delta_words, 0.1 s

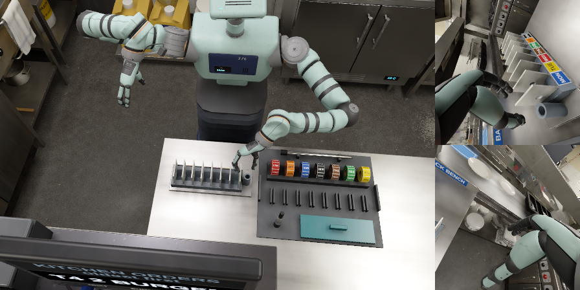R -258 887 696, 0 100 0, -45 0 -89, 81, tips 13 -10 103, 18 89 104, 3 90 105. L 102 1120 552, -1 89 -46, 98 10 17, 42, tips 13 -12 105, 20 -67 106, 5 -67 106. Base. Camera 1249, 0 87 50, 100 0 0

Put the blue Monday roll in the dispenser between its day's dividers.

R right 0 L right 23 down 1 away 3 tipaway 3 ccw 8 tipleft 2 open 26t500513500i500487500m500487500 B500500500
